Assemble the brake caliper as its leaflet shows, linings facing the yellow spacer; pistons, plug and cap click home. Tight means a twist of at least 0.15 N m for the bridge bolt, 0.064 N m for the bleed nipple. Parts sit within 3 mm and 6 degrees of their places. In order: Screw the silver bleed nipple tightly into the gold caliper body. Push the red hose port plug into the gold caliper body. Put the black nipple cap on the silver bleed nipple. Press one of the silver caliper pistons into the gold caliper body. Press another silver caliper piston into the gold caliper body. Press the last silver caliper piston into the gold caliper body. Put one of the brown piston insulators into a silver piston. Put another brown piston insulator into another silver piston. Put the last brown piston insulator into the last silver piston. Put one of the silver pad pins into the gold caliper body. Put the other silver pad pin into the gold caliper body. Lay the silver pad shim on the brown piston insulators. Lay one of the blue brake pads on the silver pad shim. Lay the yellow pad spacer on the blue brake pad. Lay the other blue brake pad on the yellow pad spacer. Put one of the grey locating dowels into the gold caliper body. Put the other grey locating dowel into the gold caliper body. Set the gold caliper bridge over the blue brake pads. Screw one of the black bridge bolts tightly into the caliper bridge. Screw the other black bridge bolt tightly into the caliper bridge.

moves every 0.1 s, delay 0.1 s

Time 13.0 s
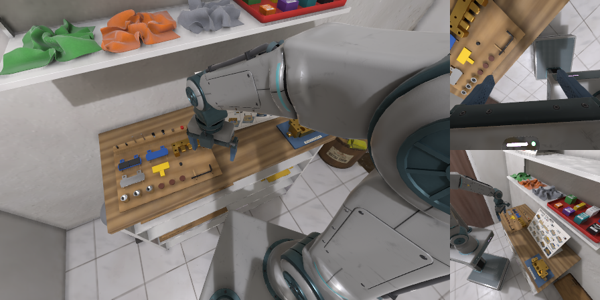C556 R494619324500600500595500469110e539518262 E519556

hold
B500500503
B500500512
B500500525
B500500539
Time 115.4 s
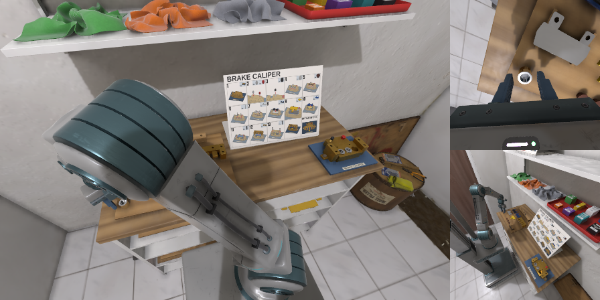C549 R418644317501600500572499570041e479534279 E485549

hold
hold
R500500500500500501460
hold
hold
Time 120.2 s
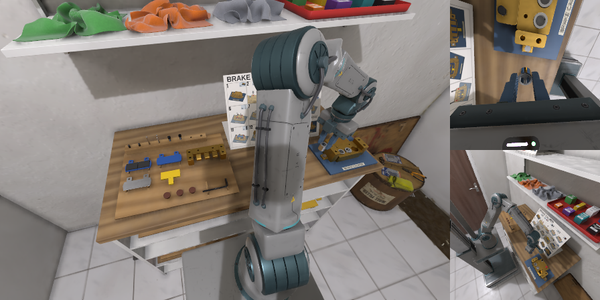C549 R601628366500600499545499411024e531537325 E485549

R558501511500516499500
R557503510501513499500
R553506509501508499500
R547509508
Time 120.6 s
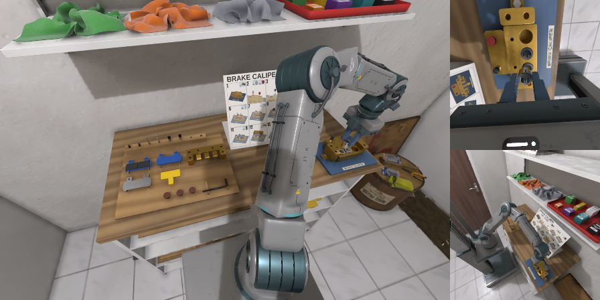C549 R622629369500600499528499404024e543545334 E485549

R534512506
R520513504
R508509502
R502503501
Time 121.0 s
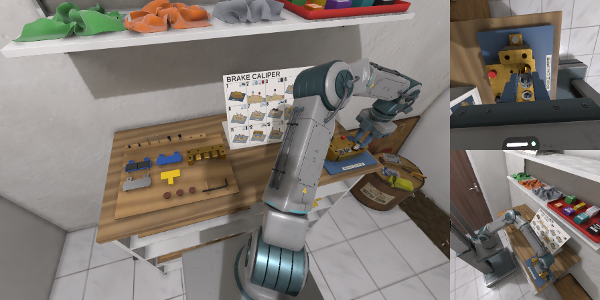C549 R635634372500600499527499404024e555554338 E485549

hold
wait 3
R500501500
R500503500500500501500e500504503
R500505499
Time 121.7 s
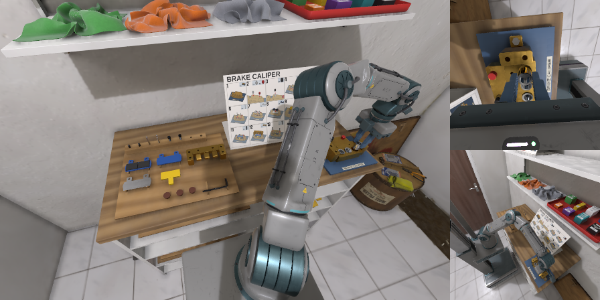C549 R635634372501600500527499404024e556555339 E485549

R500505499
R500505500
R500506500
R500506500
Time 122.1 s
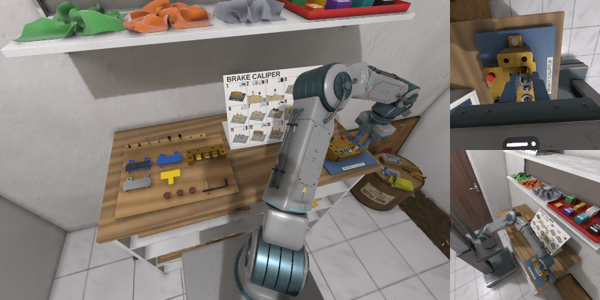C549 R635636372500600500527500404024e556556340 E485549

R500505500
R500505500
R500506500
R500506500
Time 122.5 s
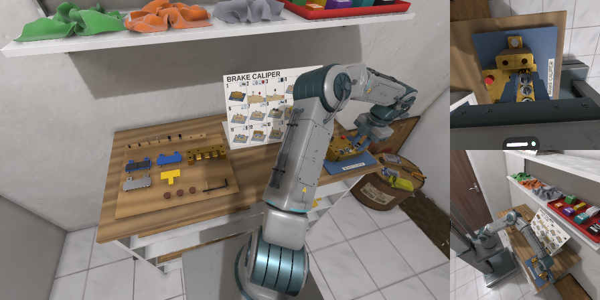C549 R635639372500600500527500404024e556557340 E485549

R500504500
hold
hold
R499500499500500500510
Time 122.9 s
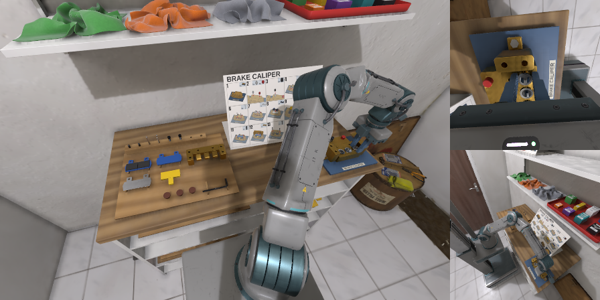C549 R635641372500600500527500404024e557557341 E485549

R499500500500500500508
R500500500
R500498500
R499494499
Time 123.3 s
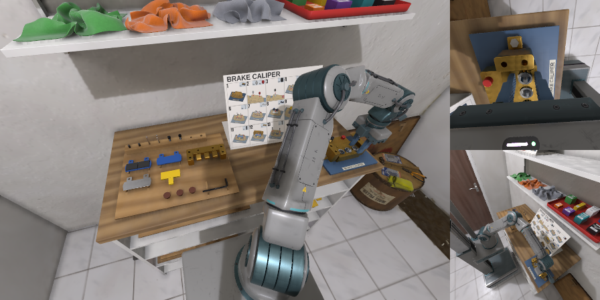C549 R635641372500600500527500404032e557557341 E485549

R499493500
R499496500
R500499500
hold
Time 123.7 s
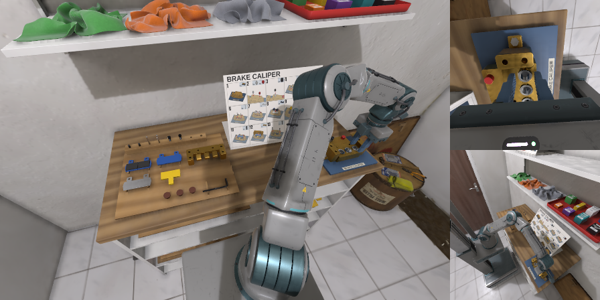C549 R635639372500600500527500404032e556556340 E485549

R500500500500500500468
R500500500
hold
hold
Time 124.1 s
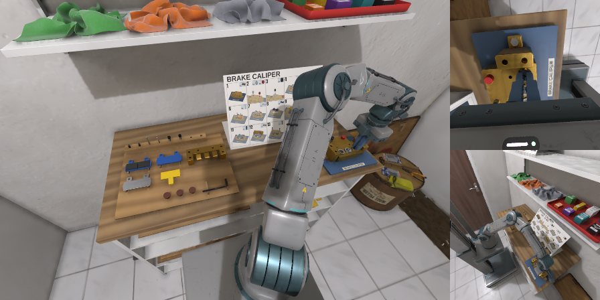C549 R635639371500600500527500404000e556556340 E485549

hold
R500502500
R500505500
R500508500
R500509500
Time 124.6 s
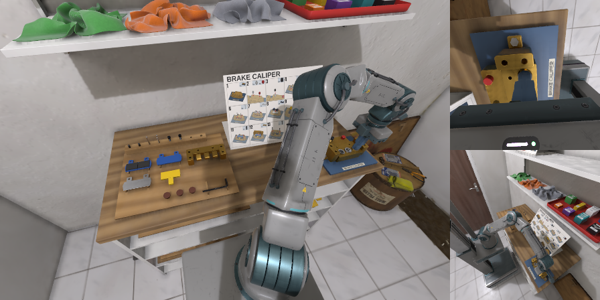C549 R635640372500600500527500404000e556557340 E485549

R500510500
hold
R500506500
R500502500
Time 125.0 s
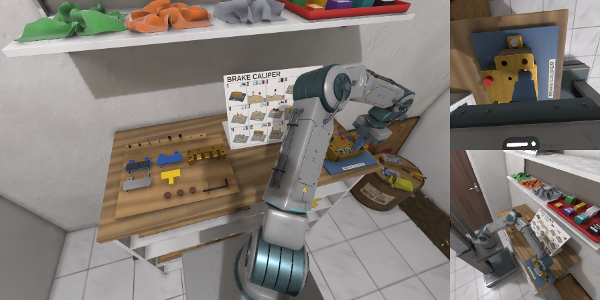C549 R635640372500600500527500404000e557557341 E485549

R500499500
R500497500500500500534
R500496500
hold
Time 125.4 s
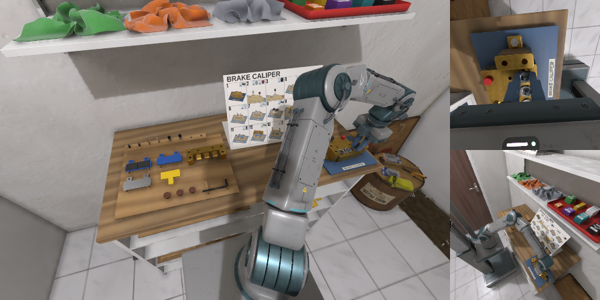C549 R635639372500600500527500404031e556557340 E485549

hold
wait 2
R500504500
R500508500500500500466
hold
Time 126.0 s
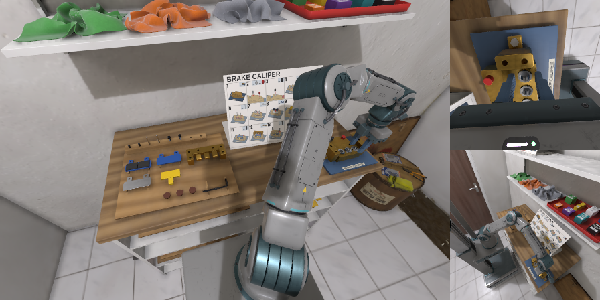C549 R635640372500600500527500404034e556557340 E485549

hold
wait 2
R499499499
R499498499
R499497499
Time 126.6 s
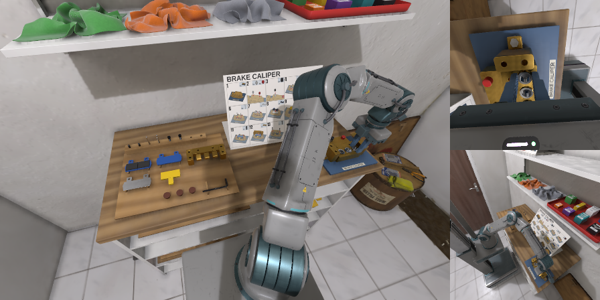C549 R634641371500600500527500404024e556557340 E485549

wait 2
R499498499
R499499499500500500510
hold
R500500500
hold
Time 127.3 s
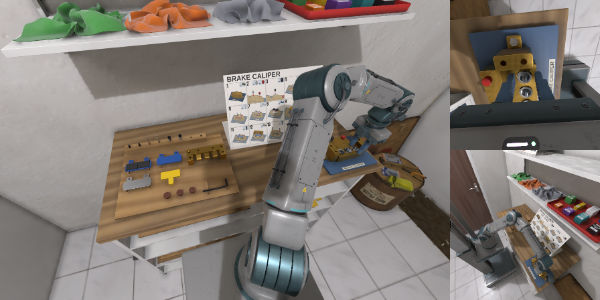C549 R634641371500600500527500404034e556557340 E485549

hold
hold
R500496500
R498492500
R487487498500499500500
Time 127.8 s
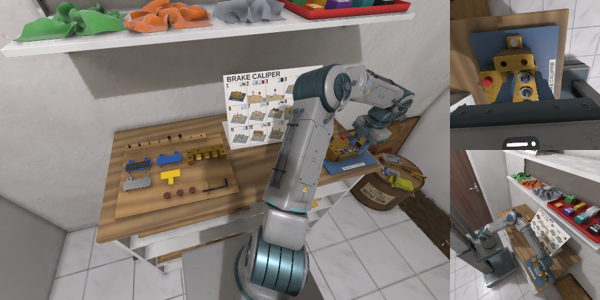C549 R635640371500600500527500404034e556557340 E485549

R473484495500497500503e476483493
R458484492500492500500
R448488491500487500500
R443491490499483500500
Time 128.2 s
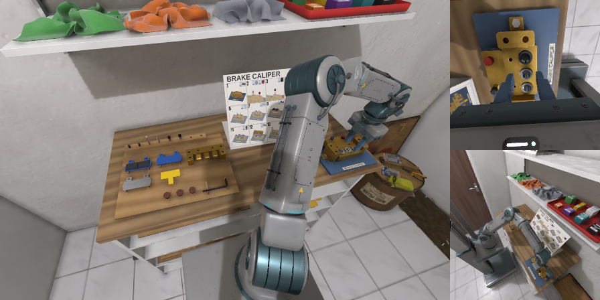C549 R625634370500600500532500405037e547550337 E485549

R442494489499482500500
R442496489500482500500
R442497488500483501500e468475467
R442498488499483501500
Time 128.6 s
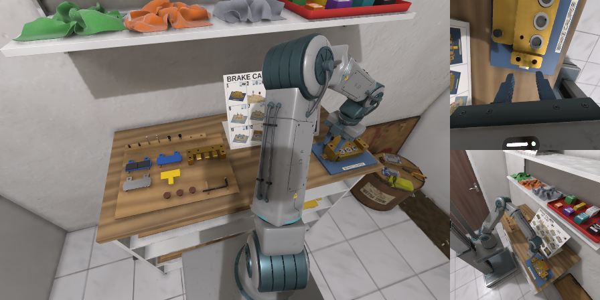C549 R598632365500600500557500418037e529534321 E485549

R442499489499483500500
R442500488500483500500
R442500487500483500500
R442500487500482501500
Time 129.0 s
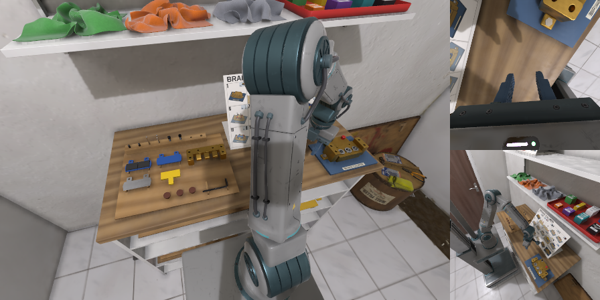C549 R574632360500600500575500434037e521526304 E485549

R442501487499482501500
R443501487500483501500
R443502487500483500500
R442502486500483500500
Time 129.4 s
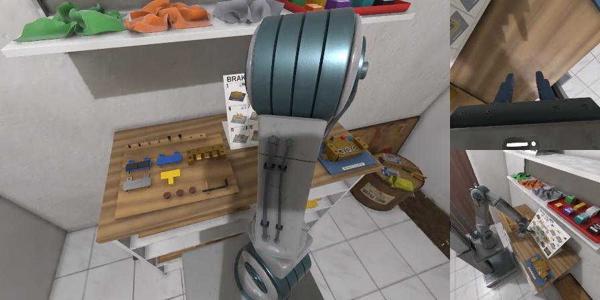C549 R553632356500600500588500452037e522522291 E485549

R442502485500483500500
R443502485500483501500
R444502484499482501500
R443503484499482500500
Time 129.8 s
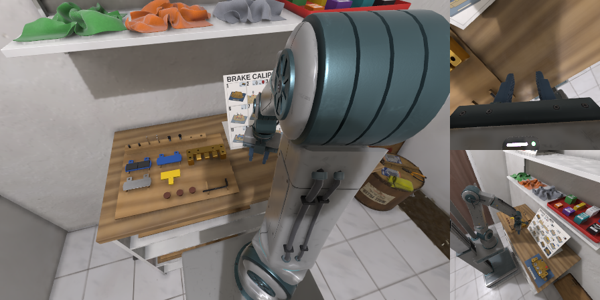C549 R529633350500600501597500475037e527520281 E485549

R443504483500483500500
R444505483500483501500
R444505482500483501500
R444506481500483501500
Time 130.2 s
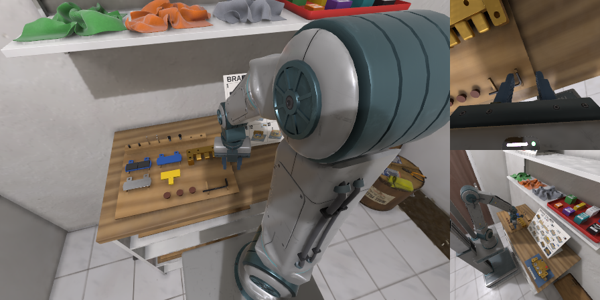C549 R506635343501600500600499500037e526520279 E485549

R445508479500484501500
R450510479499488501500
R456511481499494500500
R468512486e476504501
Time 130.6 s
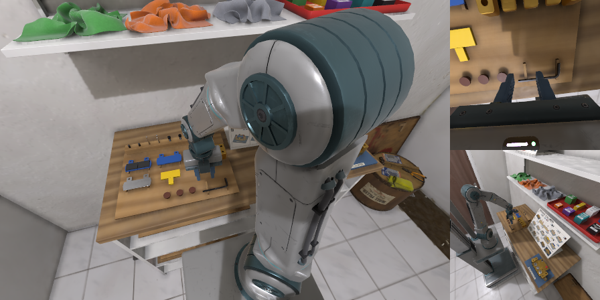C549 R481638334500600500597500523037e516521280 E485549

R479512490500500501500e480504500
R490508495
hold
hold
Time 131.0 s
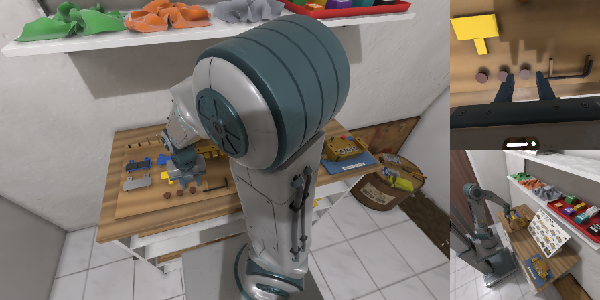C549 R474642330500600500597500524037e510522280 E485549

hold
R501501499
R501503498
R501506497
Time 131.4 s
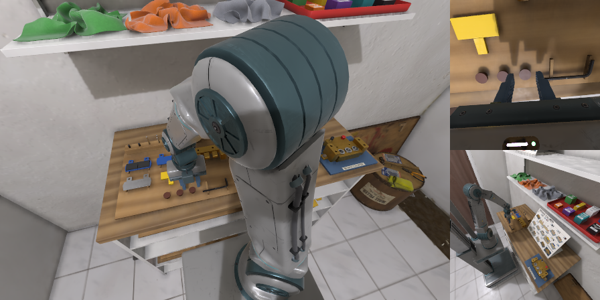C549 R474643330500600500597500524037e510522280 E485549

R500508498
R501509499
R501509500
R500507500
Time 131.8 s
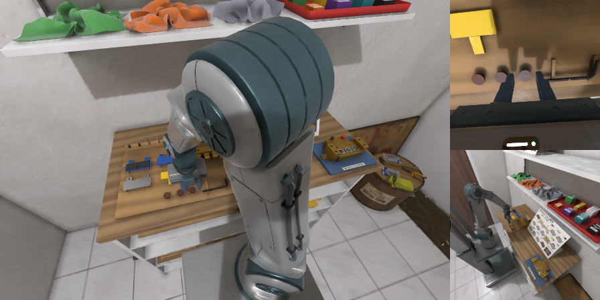C549 R474646329500600500597500524037e508522281 E485549

R500505500
hold
R500501501
hold
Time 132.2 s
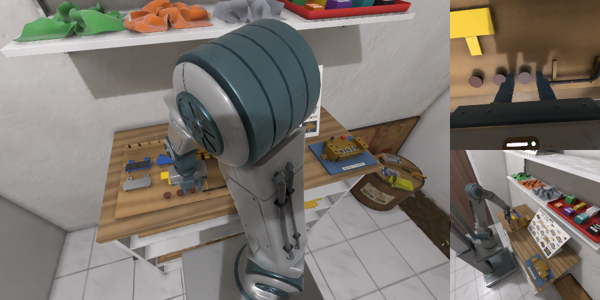C549 R474648329500600500597500524037e506523281 E485549

R500500500500500500463
hold
hold
hold
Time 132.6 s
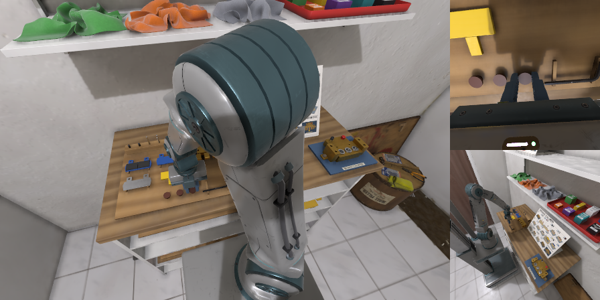C549 R474648329500600500597500524022e506523282 E485549

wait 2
R500499500
R501497501
R508492504
R519487509500501500500
R534485515500507500500
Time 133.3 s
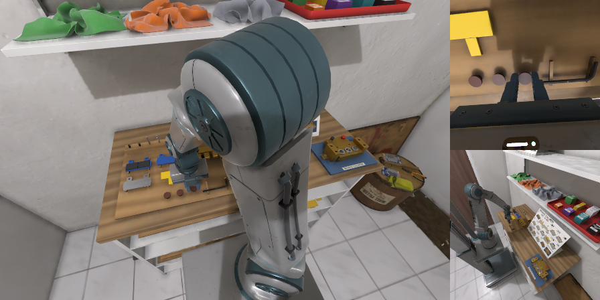C549 R476646330500600500597500524022e508522281 E485549

R545486521500514500500
R551489523500518499500
R553492523500519499500
R554493522500519499500
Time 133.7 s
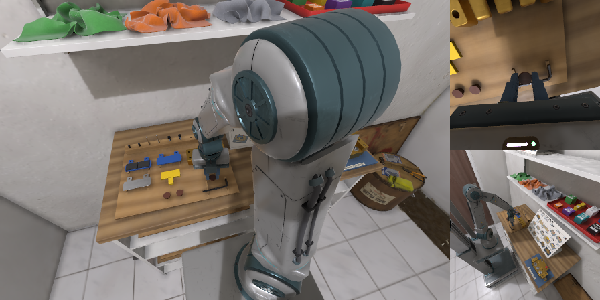C549 R494640339500600500600500504022e518520280 E485549

R555494521500519499500
R555494521500519499500
R555494520500519499500
R556494519500519499500
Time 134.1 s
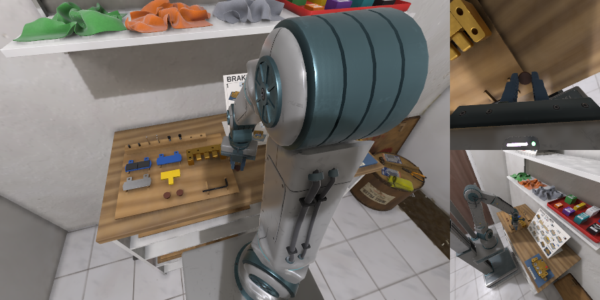C549 R517638347500600500597500477022e522520282 E485549

R556495518500519500500
R556495517501519500500e491504518
R557495516501519499500e490506523
R557494515500519499500
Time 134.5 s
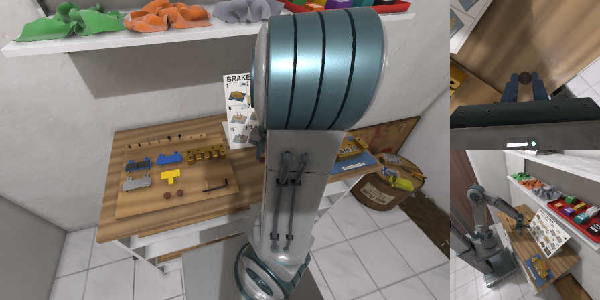C549 R540635354499600500587500451022e521521288 E485549

R557495515500520499500
R557495514500519500500
R557495512500519500500
R558495511500519499500
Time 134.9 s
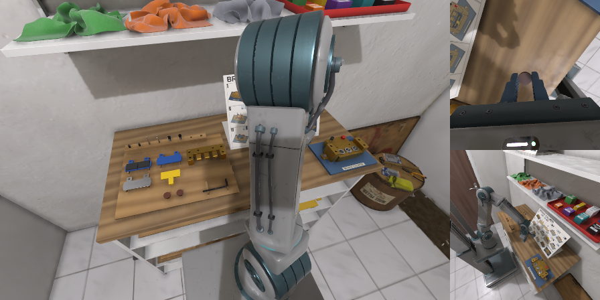C549 R564633360500600500571500429022e519525300 E485549

R558496510500519499500
R558497510500519499500
R558497509500519500500
R558498508500519500500e523522536
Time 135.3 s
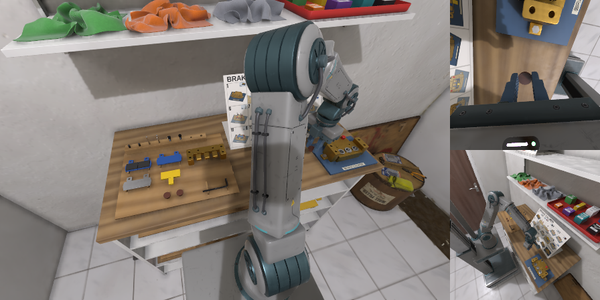C549 R591631364500600499546499411022e527533319 E485549

R558500506501518500500e526523533
R554503505501513499500
R549506504500507499500
R535510503500503499500
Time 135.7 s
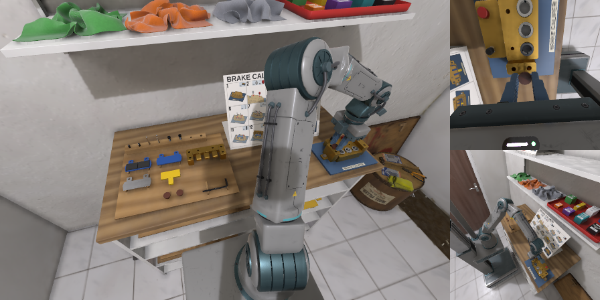C549 R613632367500600499528499404022e539543331 E485549

R521512502
R509508500
R503503500
hold
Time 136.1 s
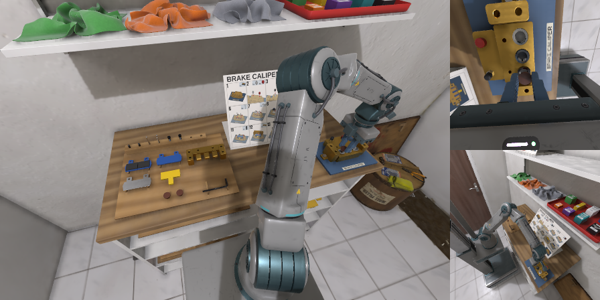C549 R619635367501600500527499404022e543546334 E485549

hold
hold
R499502501
R499504501
R499505501500500501500
